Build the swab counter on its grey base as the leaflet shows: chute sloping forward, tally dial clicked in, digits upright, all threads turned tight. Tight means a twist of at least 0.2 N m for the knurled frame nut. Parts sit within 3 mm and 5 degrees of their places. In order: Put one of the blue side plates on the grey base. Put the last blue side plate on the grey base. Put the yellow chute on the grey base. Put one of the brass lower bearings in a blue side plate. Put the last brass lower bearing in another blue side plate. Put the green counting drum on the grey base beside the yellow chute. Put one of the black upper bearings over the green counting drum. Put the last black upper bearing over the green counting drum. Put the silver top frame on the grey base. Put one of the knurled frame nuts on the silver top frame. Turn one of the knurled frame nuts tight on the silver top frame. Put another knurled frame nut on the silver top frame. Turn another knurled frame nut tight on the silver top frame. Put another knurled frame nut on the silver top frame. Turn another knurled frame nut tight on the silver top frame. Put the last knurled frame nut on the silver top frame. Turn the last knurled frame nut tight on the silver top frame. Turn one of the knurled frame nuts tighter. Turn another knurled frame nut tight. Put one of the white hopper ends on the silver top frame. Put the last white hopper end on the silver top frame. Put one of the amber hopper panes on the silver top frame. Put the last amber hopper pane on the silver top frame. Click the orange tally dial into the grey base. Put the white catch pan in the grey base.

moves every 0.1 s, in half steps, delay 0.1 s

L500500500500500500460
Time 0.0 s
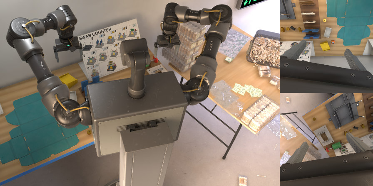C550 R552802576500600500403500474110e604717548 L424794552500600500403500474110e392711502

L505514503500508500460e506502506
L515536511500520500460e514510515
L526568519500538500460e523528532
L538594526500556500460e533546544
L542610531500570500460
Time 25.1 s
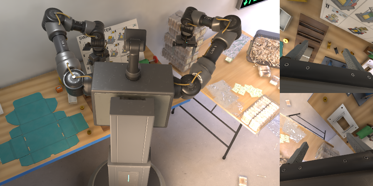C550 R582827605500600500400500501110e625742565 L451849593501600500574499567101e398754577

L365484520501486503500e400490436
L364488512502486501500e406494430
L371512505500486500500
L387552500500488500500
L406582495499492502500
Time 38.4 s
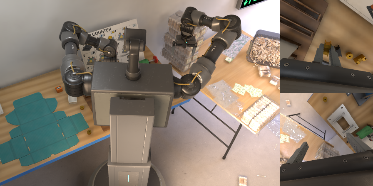C550 R582827605500600500400500501110e625742565 L476873583500600500572500570017e424775588

L571406455499516502500e583402504
L572414451499518502500e583406499
L567434446499518502500e579434494
L567458439500518500500e582462494
L564488435498516499500e587490492
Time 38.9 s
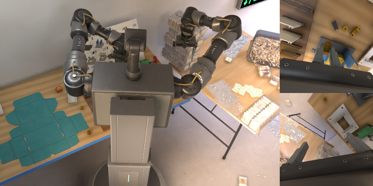C550 R582827605500600500400500501110e625742565 L493853571499600500581500558017e444757588

L562508436498516499500
L551524446500512500500
L537534459500508500500
L521530475
L508516491
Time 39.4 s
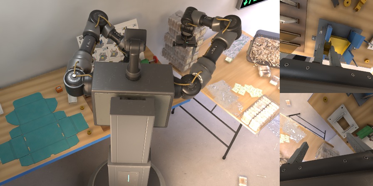C550 R582827605500600500400500501110e625742565 L506857558499600500587501550017e460762587

hold
hold
L498500499
hold
hold
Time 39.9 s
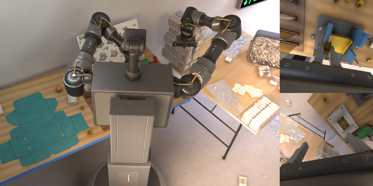C550 R582827605500600500400500501110e625742565 L506858557500600500587500550017e461763587

L498504499
L498508499
L498510499
L500506500
L500506500
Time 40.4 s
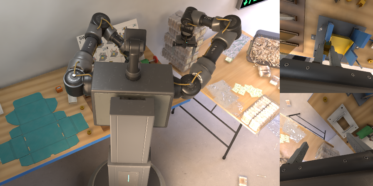C550 R582827605500600500400500501110e625742565 L506860557500600500587501550017e461764587

L500506500
L500508500
L500510500
hold
hold
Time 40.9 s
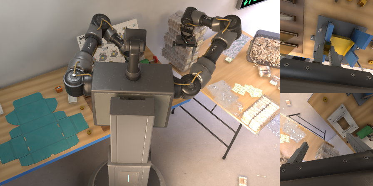C550 R582827605500600500400500501110e625742565 L506862557500600500587501550017e461766587

hold
L498522499
L498544499
L498548499
L500534500
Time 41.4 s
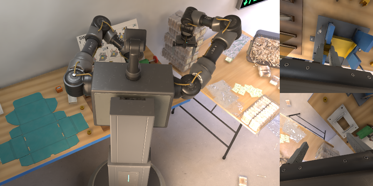C550 R582827605500600500400500501110e625742565 L506867557499600500587501550017e462772587

hold
L501506498
hold
hold
R500500500500500500460 L498502499500500500516
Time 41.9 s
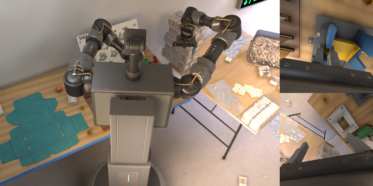C550 R582827605500600500400500501110e625742565 L506870557500600500587500550017e462773587

R500500500500500500460
R500500500500500500460
R500500500500500500460
R498500499500500500460
R500500500500500500464
R500498500
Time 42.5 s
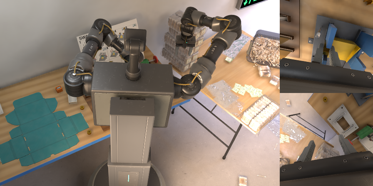C550 R582827605500600500400500501054e625742565 L506871557500600500587500550032e462774587

R500498500 L501500498
R496502500500496500500 L501496498
R478514499500476500500e479486509 L500478500
R454528499500450500500e463486520 L499456502
R435540497500420500500e451502534 L493428508500498500500
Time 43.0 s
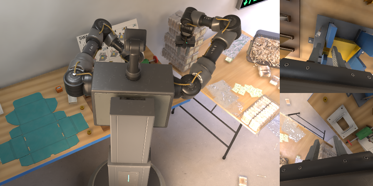C550 R580829605500600500400500490039e622741566 L506868557499600500587500550033e461770587

R421548497500400500500e447522544 L479412516500494500500
R417552496500386500500e439526546 L455412539500482500500
R416552498500384500500e436524544 L430426559498470499500
R416552498500382500500e429518540 L409438570498462499500
R416552498500384500500e425518538 L399446569500460500500
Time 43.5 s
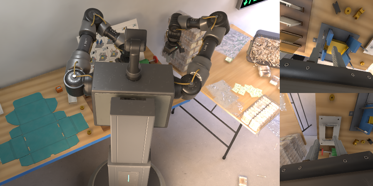C550 R561841604500600500445500417039e606746577 L496849566500600500579500562033e441754587

R416552498502384501500e423518534 L394448561500462500500
R419552497501384503500e419522532 L390448555499462502500e375444466
R420552496499384502500e418522527 L389450545499464502500e382436453
R419552497500382500500e413522524 L386450539502464501500e384446445
R419552497502382501500e410524520 L384450530502464501500e382464440
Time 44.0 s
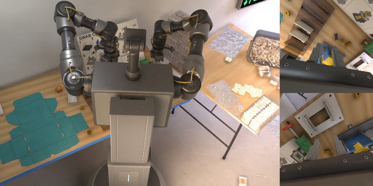C550 R540854603500600499541499409039e585751585 L469836580500600500555500584033e410741578

R417550496502382501500e409524515 L379448523500464500500e384474434
R417552496502384501500e412532512 L378448516499464502500e391472424
R419552497502386501500e419546509 L379450507499464502500e403464415
R419554497500396500500e423554507 L381450499499464502500e408470411
R421552497500412500500 L383448491500464500500e413482409
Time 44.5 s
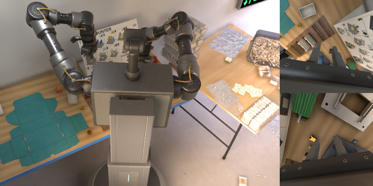C550 R519868603500600500599500485039e563760588 L439823584500600500526500596033e384734559

R433546496500444500500e436548498 L391452486502466501500e427480410
R451536497502474501500e462546499 L402460481501474503500e443484419
R475520500e486532501 L427468484499486502500e461492439
L451476488499494502500
R502500501 L476486493
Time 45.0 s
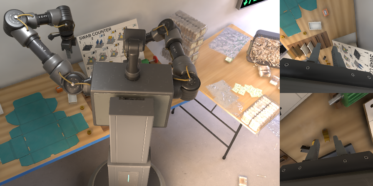C550 R507877602500600500598500519039e554769587 L416813580501600500505500600033e369732540

hold
hold
hold
hold
R500522500 L502500501
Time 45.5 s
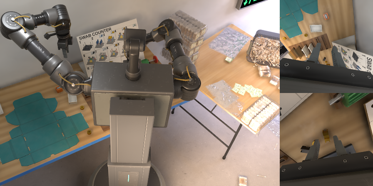C550 R507877602500600500598500519039e554769587 L414812580500600500505500600033e369732539

R500542500e497542501
R498550499e499556502
R500538500e502544501
R500524500
hold
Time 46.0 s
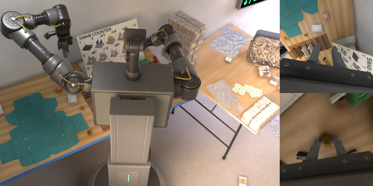C550 R507886602500600500598500519039e554779588 L414812580500600500505500600033e369732540

hold
hold
hold
R502500501500500500460 L500500500
hold
hold
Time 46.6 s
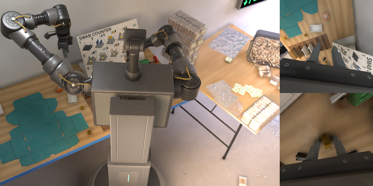C550 R507886602500600500598500519038e554779587 L414812580500600500505500600033e369732540

hold
hold
hold
R501486498
R501462498
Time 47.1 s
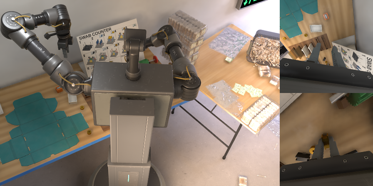C550 R507885602500600500598500519016e554778588 L414812580500600500505500600033e369732540

R508432491500496500500
R519408474500492500500
R533396454500486500500
R544394440498482499500
R551406426497476501500e559414490
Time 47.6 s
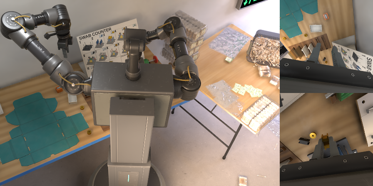C550 R512864595500600501596500527016e564761588 L414812580500600500505500600033e369732540

R560428415497472501500
R563456409498470499500
R562488411498472499500
R551512426498480499500
R537526447498488499500
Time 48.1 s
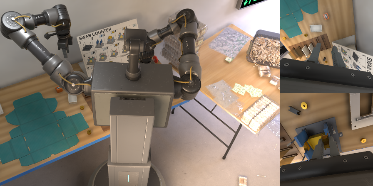C550 R527855574499600501588500548016e576751586 L414812580500600500505500600033e369732540

R520524472
R509514489
R502504497
hold
hold
R500504500
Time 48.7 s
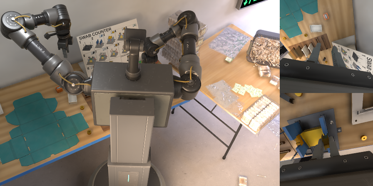C550 R529858571500600500587500550016e577754587 L414812580500600500505500600033e369732540

R499510502
R499510502
R500508500
R501506498
R499506497
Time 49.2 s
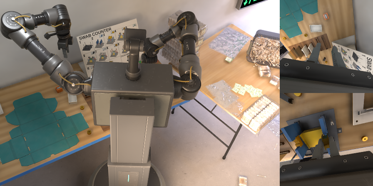C550 R529860571500600500587500549016e577756587 L414812580500600500505500600033e369732540

R500508500
R500512500
hold
hold
hold
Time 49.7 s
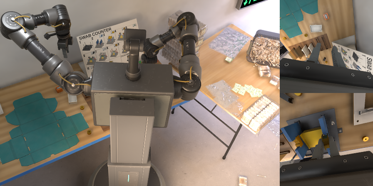C550 R529861570500600500587500550016e577757587 L413812580500600500505500600033e369731540

R503502502
R503494502e495486497
R502492501e495486497
hold
R499496497
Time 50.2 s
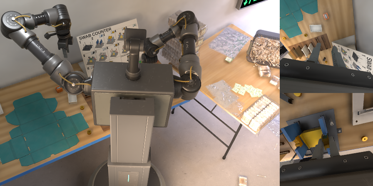C550 R529860571500600500587500549016e576755587 L414812580500600500505500600033e369731540

hold
hold
hold
R500500500
R500502500
R500504500
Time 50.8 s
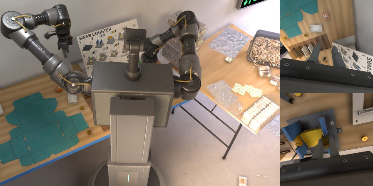C550 R529859571500600500587500549016e576755587 L414812580500600500505500600033e369731540

R500506500
R500506500
R500508500
R500510500
hold
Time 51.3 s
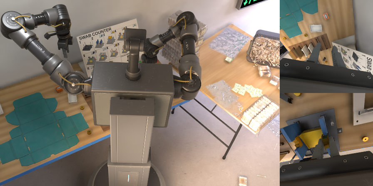C550 R529861571500600500587500549016e576757587 L414812580500600500505500600033e369731540

hold
hold
R501524498
R501546498
R501548498
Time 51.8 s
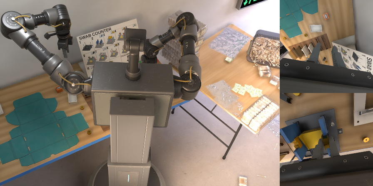C550 R529865571500600500587500549016e576761588 L414812580500600500505500600033e369731540

R502532501
R502516501
hold
hold
R500502500
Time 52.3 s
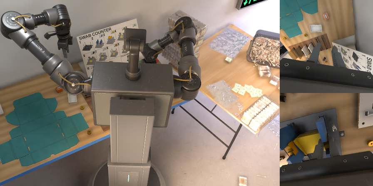C550 R529870571500600500587500549016e576765588 L414812580500600500505500600033e369731540

hold
R500502500500500500540
R500502500500500500540
R500500500500500500540
R500498500500500500540
R500498500500500500531
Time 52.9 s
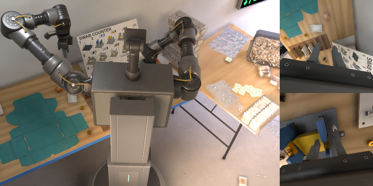C550 R529871571500600500587500549052e575765588 L414812580500600500505500600033e369731540

hold
hold
hold
hold
hold
R501488503
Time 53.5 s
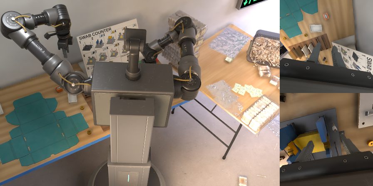C550 R529871571500600500587500549076e575765588 L414812580500600500505500600033e369731540

R501470505500502500500
R500452525500516500500
R497442554500536500500
R494450587500562500500e519458490
R494472612500586500500e516482496
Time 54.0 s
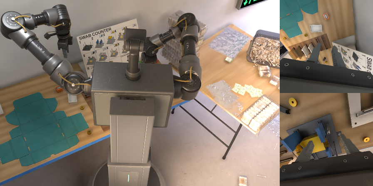C550 R529860581500600500596500528076e579756587 L414812580500600500505500600033e369732540

R495498626500598500500e503512502
R495514630500604500500e492530507
R497522631500604500500
R495524630500606500500
R496524624503596499500
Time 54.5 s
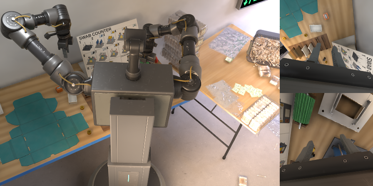C550 R527862613499600499583500444076e576763588 L414812580500600500505500600033e369732539

R496522613503582499500
R498522593503560499500
R498518568501534498500
R497514542503514499500
R498508520
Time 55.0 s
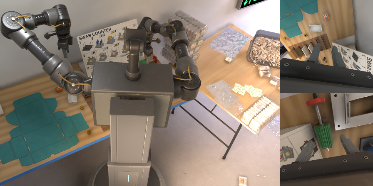C550 R527867633500600499550500413076e562773589 L414812580500600500505500600033e369732539

hold
hold
R500500500500500500500
hold
hold
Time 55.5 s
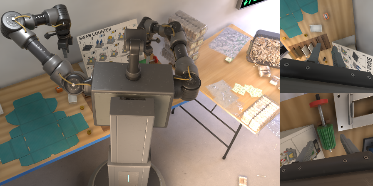C550 R527867634500600500549500413076e562774589 L414812580500600500505500600033e369732540

R500520500
R500538500
R500554500
R500556500
R500548500
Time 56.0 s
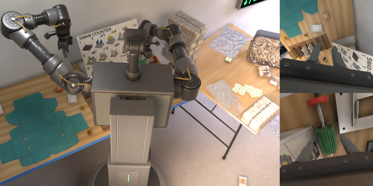C550 R527876634500600500550500413076e560781588 L414812580500600500505500600033e369732539

R500534500
R501518498
hold
hold
hold
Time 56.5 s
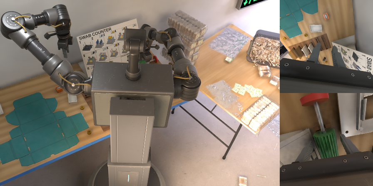C550 R527881634500600500550500413076e559784588 L414812580500600500505500600033e369732539

R500500500500500500460
R500500500500500500460
R500500500500500500460
R500500500500500500460
R500500500500500500460
R500500500500500500490
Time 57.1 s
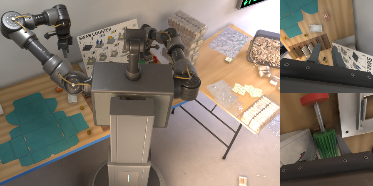C550 R527881634500600500549500413053e558784588 L414812580500600500505500600033e369732539

R500490500500500500490
R500474500500500500490
R500452500
R500434496
R498428483e528438504
R497432464
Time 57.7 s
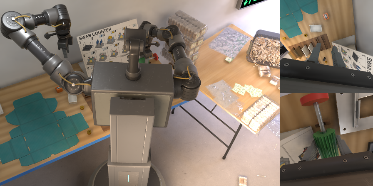C550 R526872634500600500549501413053e562775589 L414812580500600500505500600033e369732539

R494440434
R491440403
R489438381
R488436371e548450493
R485440372e525434489
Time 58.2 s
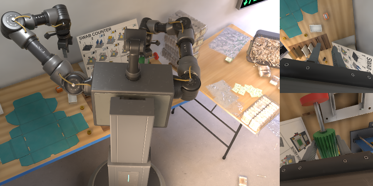C550 R524857613500600501549501413053e577762588 L414812580500600500505500600033e369732539

R484448374e509438489
R485462372e498460492
R483480368e486482497
R487500377e472500500
R491518394e466516504
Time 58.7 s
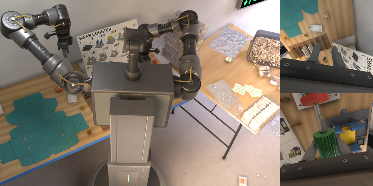C550 R521847582500600501549501413053e576753587 L414812580500600500505500600033e369732540

R495538419e468532507
R496558442
R498568462
R500562479
R500544491
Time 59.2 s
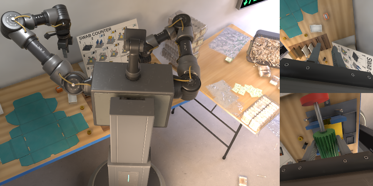C550 R520859566500600500549500413053e569765589 L414812580500600500505500600033e369731540

R499520497
hold
hold
hold
R500510500496500507500
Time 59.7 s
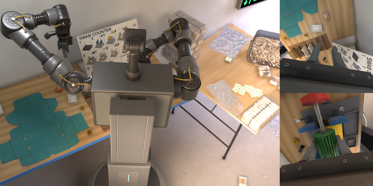C550 R520863565500600500549500413053e569768589 L414812580500600500505500600033e369731540

R500520500493502512500
R503522499494502510500
R504514500
R502506501501500498500
R502502501503500495500
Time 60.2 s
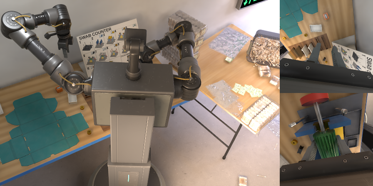C550 R520867565494600497549500413053e574773589 L414812580500600500505500600033e369731540

R500502500504500493500
R500504500504500493500
R500506500504500493500
R498508499
hold
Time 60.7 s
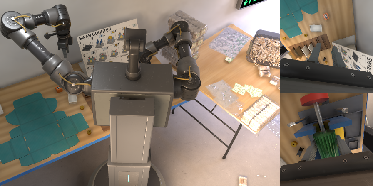C550 R520869565500600500549500413053e569773589 L414812580500600500505500600033e369731540

hold
hold
hold
R501500498500500500516
hold
hold
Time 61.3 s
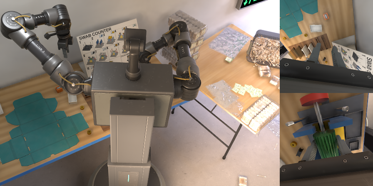C550 R520869565500600500549500413053e568773589 L414812580500600500505500600033e369731540

hold
R500496500
R502478501
R502456501
R509442505e512442495
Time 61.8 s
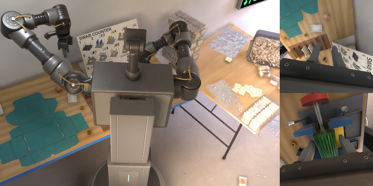C550 R520867565500600500549500413069e569770589 L414812580500600500505500600033e369731540

R519440511501502498500
R551444527500506500500
R586454542500510500500
R615472549500514500500
R628488545498516499500
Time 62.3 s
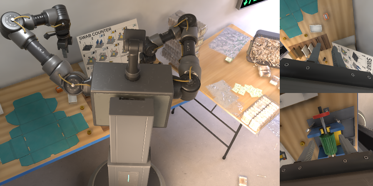C550 R532854571500600501545501410069e588758586 L413812580500600500505500600033e369732539

R627496535498514499500
R612498525500512500500e620498455
R586498514500508500500e585494461
R562498508
R535498504501502498500
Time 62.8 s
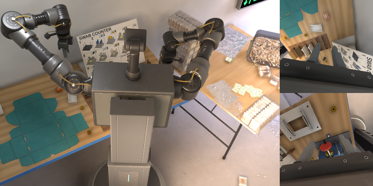C550 R559852578500600500535500406069e615758576 L414812580500600500505500600033e369732540

hold
hold
R498500499
hold
B500500503
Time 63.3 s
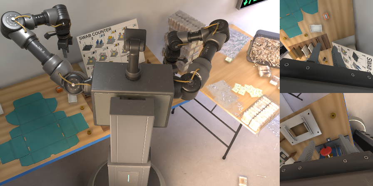C550 R562852579500600500535500406069e616757576 L413812580500600500505500600033e369732540

B500500510
B500500522
R497500501 L497500498 B500500534
B501500545
R496498500 B501500553
